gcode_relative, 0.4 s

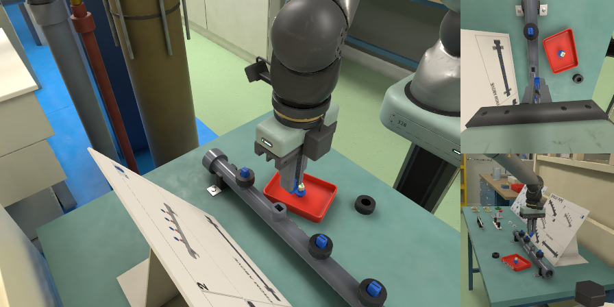R 549 18 140, 0 0 -100, -100 -6 0, 9. Camera 814 249 515, -41 -61 -68, -80 59 -4

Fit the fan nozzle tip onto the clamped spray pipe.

G91 G1 X9.0 Y-8.4 Z-9.9 A0.2 B0.1 C-3.1 S0.1
